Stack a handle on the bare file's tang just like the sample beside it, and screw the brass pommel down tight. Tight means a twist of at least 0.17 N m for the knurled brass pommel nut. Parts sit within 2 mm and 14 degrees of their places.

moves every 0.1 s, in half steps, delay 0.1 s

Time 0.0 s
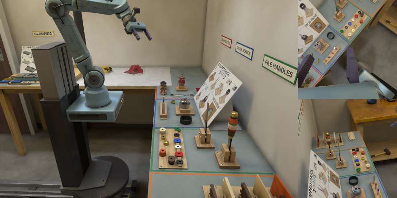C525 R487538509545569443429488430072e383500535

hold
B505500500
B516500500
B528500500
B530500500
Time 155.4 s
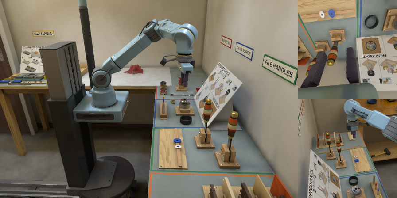C525 R536582467500600500496500600042e507532543

hold
hold
hold
hold
hold
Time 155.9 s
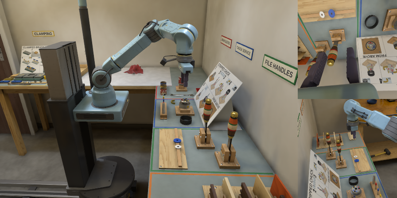C525 R536582467500600500496500600042e507532543

done
